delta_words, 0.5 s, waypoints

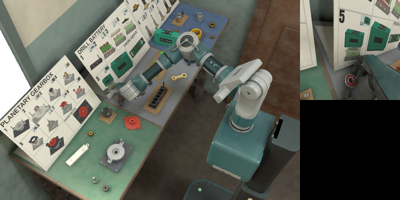R -179 1269 931, -21 98 -4, -19 0 98, 27, tips 16 18 106, 16 76 107, 6 44 75, -10 40 67, -21 39 60. Base. Camera 1265, -1 81 59, 100 2 0

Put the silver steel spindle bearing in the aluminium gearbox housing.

R down 4 away 1 tipaway 0 close 6t501504500i501494500m500500500r500500500l500500500 B500500500
